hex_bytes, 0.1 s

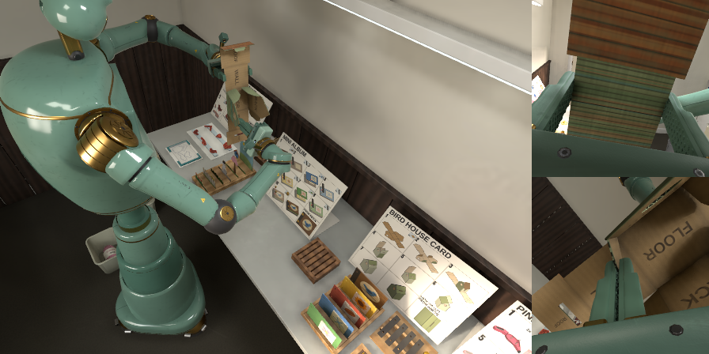R -46 670 895, -63 -13 76, 37 -91 16, 1. L -62 517 946, 45 -18 -87, -88 3 -47, 81. Base. Camera 1981, 5 72 69, 100 -6 0

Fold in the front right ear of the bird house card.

80583E80D88F7FD607FFF8008008008008008005B9800800800
